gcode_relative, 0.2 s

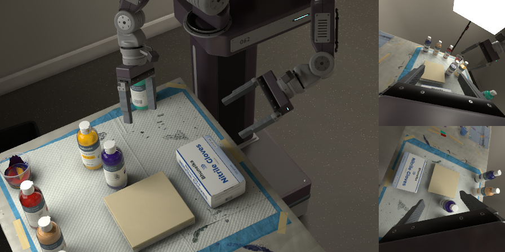R 215 -501 1039, 40 -18 -90, 43 -83 36, 105. L 409 -310 1086, -21 -87 -44, -97 13 20, 100. Camera 1376 -936 2306, -60 31 -74, 49 87 -4

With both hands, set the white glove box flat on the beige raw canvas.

T1 G91 G1 X4.4 Y16.7 Z9.8 A-2.0 B4.3 C6.3 S105.2
